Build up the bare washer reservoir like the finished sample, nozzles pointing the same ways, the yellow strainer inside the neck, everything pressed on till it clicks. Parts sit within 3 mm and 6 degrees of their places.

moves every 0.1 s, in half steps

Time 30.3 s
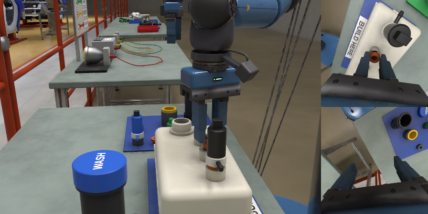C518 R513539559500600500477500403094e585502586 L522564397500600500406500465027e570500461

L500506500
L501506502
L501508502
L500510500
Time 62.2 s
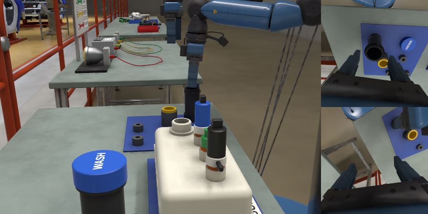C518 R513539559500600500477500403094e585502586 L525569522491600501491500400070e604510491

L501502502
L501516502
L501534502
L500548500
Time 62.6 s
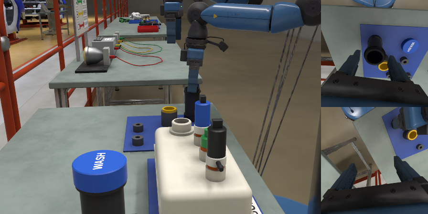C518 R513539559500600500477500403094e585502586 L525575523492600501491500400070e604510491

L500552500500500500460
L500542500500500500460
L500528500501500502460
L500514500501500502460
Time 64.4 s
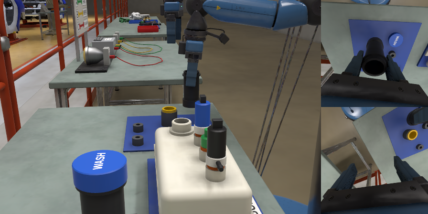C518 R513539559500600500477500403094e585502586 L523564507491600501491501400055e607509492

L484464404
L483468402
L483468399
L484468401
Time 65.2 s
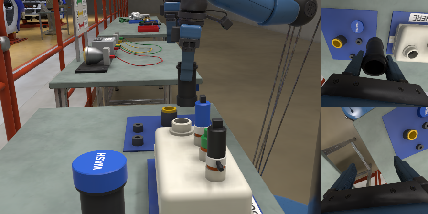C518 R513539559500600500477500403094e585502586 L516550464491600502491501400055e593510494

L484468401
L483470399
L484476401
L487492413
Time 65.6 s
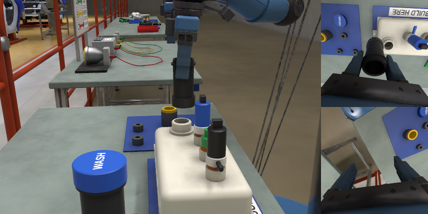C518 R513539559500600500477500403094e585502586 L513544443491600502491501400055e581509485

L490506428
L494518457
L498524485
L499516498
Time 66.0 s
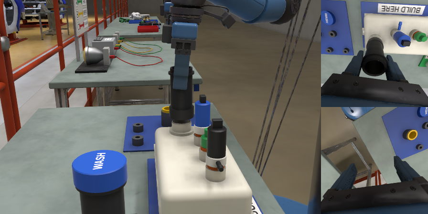C518 R513539559500600500477500403094e585502586 L511547432491600501491500400055e577507480

hold
L500500500
hold
hold
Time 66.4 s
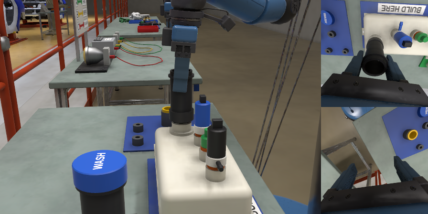C518 R513539559500600500477500403094e585502586 L511548432491600501491500400055e577507480

L502500499
L502502499
L500506500
L501508502
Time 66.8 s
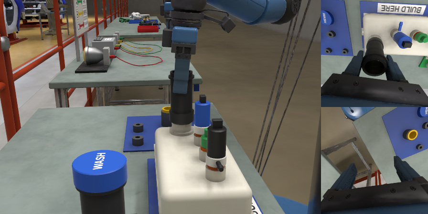C518 R513539559500600500477500403094e585502586 L511549432491600501491500400055e577507480

L501508502
L500508500
L500508500
L500508500
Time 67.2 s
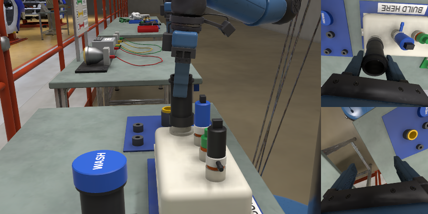C518 R513539559500600500477500403094e585502586 L511551432491600501491500400055e578507481

L500508500
L500508500
L502508499
L502508499
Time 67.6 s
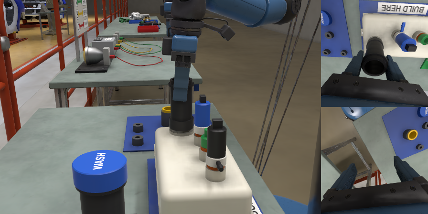C518 R513539559500600500477500403094e585502586 L511553432491600501491500400055e578507481

L500508500
L501508502
L501510502
L501512502
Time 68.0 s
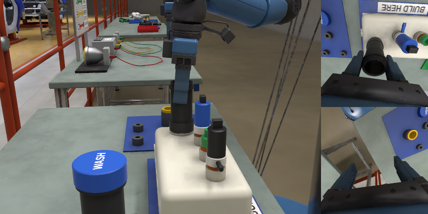C518 R513539559500600500477500403094e585502586 L511554432491600501491500400055e578507481

L500512500
hold
hold
L500508500500500500515
L502506499
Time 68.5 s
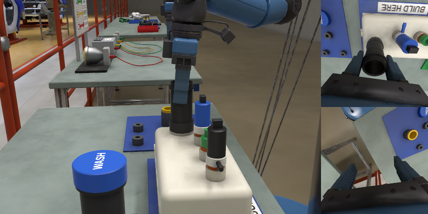C518 R513539559500600500477500403094e585502586 L511554432491600501491500400055e578507481

L502504499
hold
hold
hold
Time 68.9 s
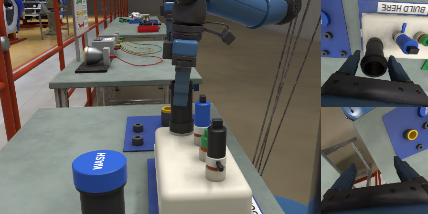C518 R513539559500600500477500403094e585502586 L511555432491600501491500400070e578508481

hold
hold
hold
hold
L500480500
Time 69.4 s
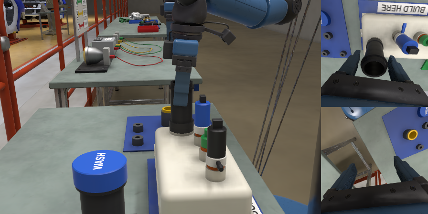C518 R513539559500600500477500403094e585502586 L511555432491600501491500400070e578508481

L499456503500498500500
L498430508501496502500
L499418517499494503490
L498434542500494504500
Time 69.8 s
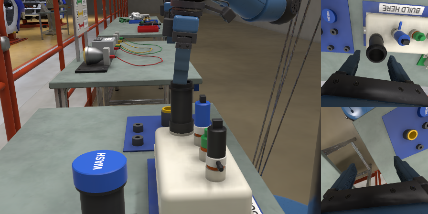C518 R513539559500600500477500403094e585502586 L511541434490599500494499400070e577507481

L496464564500492504500
L495500581500492504500
L495528593502492503500
L496542595502492503500
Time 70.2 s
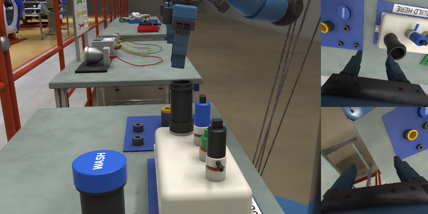C518 R513539559500600500477500403094e585502586 L510540451487599500500500400060e583509488

L495548593500492504500
L495552593500492504500
L496552590502494506500
L496552590502494506500
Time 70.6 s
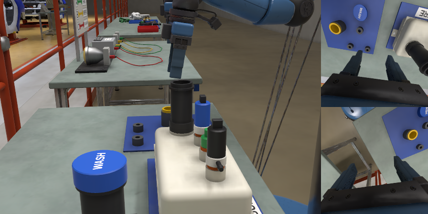C518 R513539559500600500477500403094e585502586 L509551471483599498506499400060e593510494

L495552593500492504500
L495550593500492504500
L496552590502492506500
L495554589502492506500
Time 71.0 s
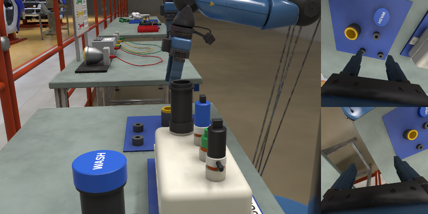C518 R513539559500600500477500403094e585502586 L508562492480598497512499401060e599510495

L494556587500492504500
L496560579500494504500
L495560567500496504500
L497552544502496503500
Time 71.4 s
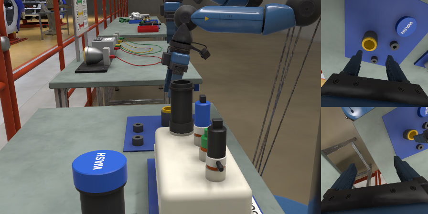C518 R513539559500600500477500403094e585502586 L507575509477597495517499401060e598510494

L500538522
L500520507
L498504501500500500500
hold
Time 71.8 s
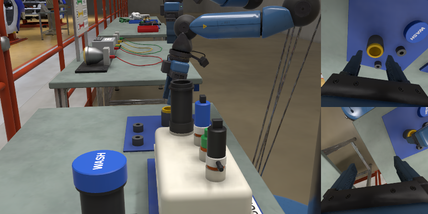C518 R513539559500600500477500403094e585502586 L506580512477597496518500402060e596510494

L502500499
hold
L500510500
L500520500
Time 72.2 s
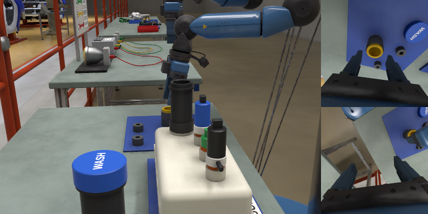C518 R513539559500600500477500403094e585502586 L507581512477597496518500402060e596510494

L502526499
L500524500501500502460
L500518500501500502460
L500512500500500500460
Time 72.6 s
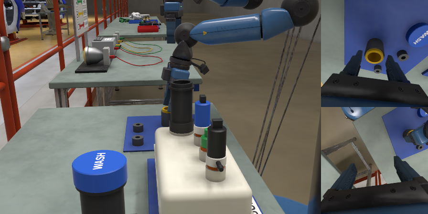C518 R513539559500600500477500403094e585502586 L507587512476597496518500402060e596510494

L500506500
L501500502500500500460
L500500500500500500460
L500500500500500500490
L500500500500500500490
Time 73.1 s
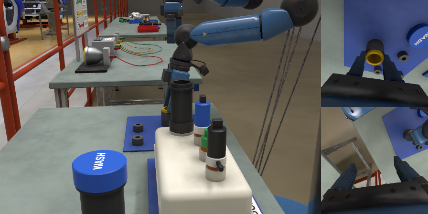C518 R513539559500600500477500403094e585502586 L507587512476597496518500402044e595510494

L500500500500500500490
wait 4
L500482500
L500458500
L502430499
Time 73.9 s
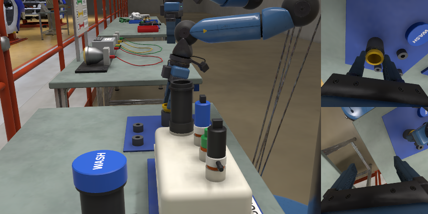C518 R513539559500600500477500403094e585502586 L507583512476597496518500402044e596510494

L502410496
L504404491
L505402482
L513406468
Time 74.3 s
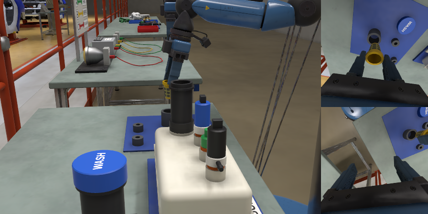C518 R513539559500600500477500403094e585502586 L507562510476597496518500402044e599510493

L518414453
L524428437
L528440425
L532454416
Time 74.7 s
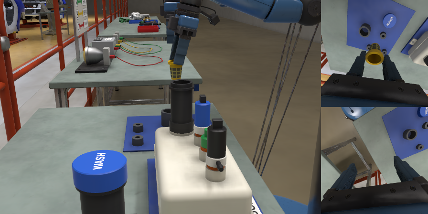C518 R513539559500600500477500403094e585502586 L512545497476597496518501402044e603510494

L532464409
L525468406
L519470403
L510470401
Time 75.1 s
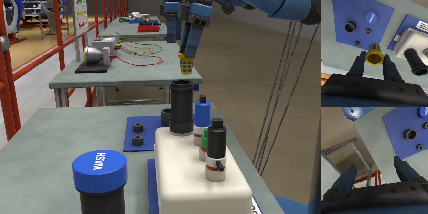C518 R513539559500600500477500403094e585502586 L518538476476597497518501402044e604510497

L503470401
L494470402
L487470402
L480472401
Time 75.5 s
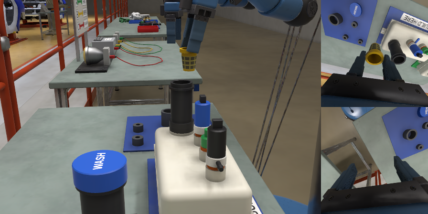C518 R513539559500600500477500403094e585502586 L517531455476597496518501402044e593510493

L478476402
L478488410
L481500422
L488514448
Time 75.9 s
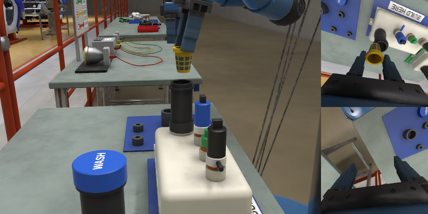C518 R513539559500600500477500403094e585502586 L513529435477597496518501402044e581508483

L494520475
L498514494
hold
hold
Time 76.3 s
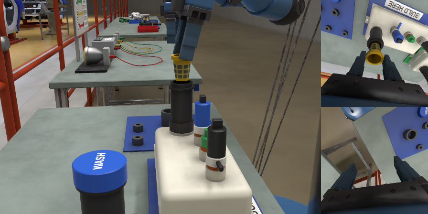C518 R513539559500600500477500403094e585502586 L512532432476597496518500402044e581508482

L500500500
L499502498
L499514498
L499526498
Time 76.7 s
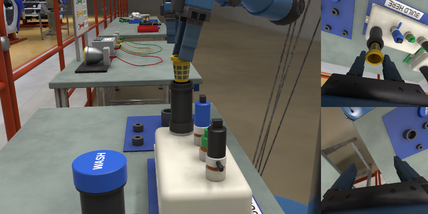C518 R513539559500600500477500403094e585502586 L512533432476597496518500402044e581508482

L500534500
L501536502
L501532502
L500526500
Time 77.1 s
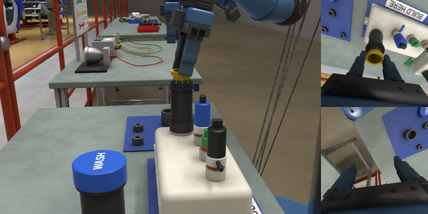C518 R513539559500600500477500403094e585502586 L512540432476597496518500402044e583509484

L500522500
L500516500
hold
hold
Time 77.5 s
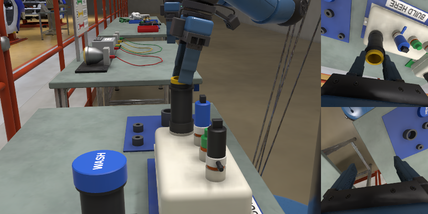C518 R513539559500600500477500403094e585502586 L512544432476597496518500402044e584509485

hold
hold
L500500500500500500516
hold
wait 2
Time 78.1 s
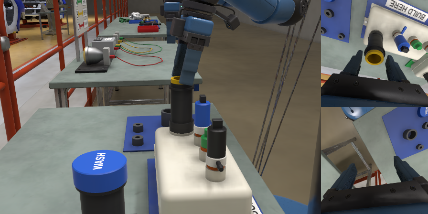C518 R513539559500600500477500403094e585502586 L512544432476597496518500402060e584509485

hold
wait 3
L500480500500496500500
L502460506500494500500
L507454522500488500500
